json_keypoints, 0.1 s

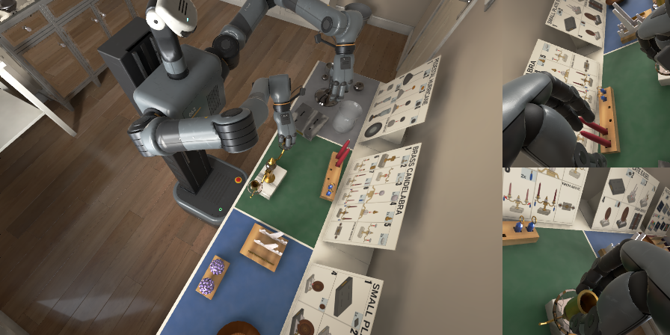R 414 106 189, 2 -3 -100, 64 -77 3, 21, tips 16 28 124, 25 65 125, 6 65 125, -14 43 57. L 500 298 323, 3 5 -100, -50 86 3, 39, tips 17 -19 124, 26 -74 125, 6 -75 125, -13 -40 66. Base. Camera 539 -428 996, -21 40 -89, 88 47 0
{"right": {"points": [411.9, 109.6, 308.8, 400.6, 122.3, 188.2, 427.1, 90.7, 189.5], "thumb": [16.0, 27.6, 123.9], "index": [25.2, 65.3, 125.0], "middle": [5.6, 65.4, 124.5], "ring": [-13.5, 42.5, 56.8]}, "left": {"points": [496.3, 291.9, 443.0, 485.1, 323.1, 323.9, 514.6, 272.1, 322.4], "thumb": [17.1, -19.0, 123.8], "index": [26.0, -74.2, 125.1], "middle": [5.6, -74.5, 124.9], "ring": [-13.1, -40.0, 66.3]}, "base": [0.0, 0.0, 0.000]}

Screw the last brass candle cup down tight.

{"right": {"points": [412.0, 109.6, 309.2, 404.9, 116.2, 188.9, 422.0, 95.9, 189.7], "thumb": [19.1, 37.6, 121.4], "index": [24.2, 59.3, 123.0], "middle": [5.6, 60.3, 122.7], "ring": [-13.3, 41.7, 57.3]}, "left": {"points": [496.5, 291.6, 442.6, 485.1, 323.0, 323.6, 514.8, 271.7, 322.0], "thumb": [17.0, -19.1, 123.8], "index": [26.3, -74.2, 125.0], "ring": [-13.3, -40.0, 66.4]}}
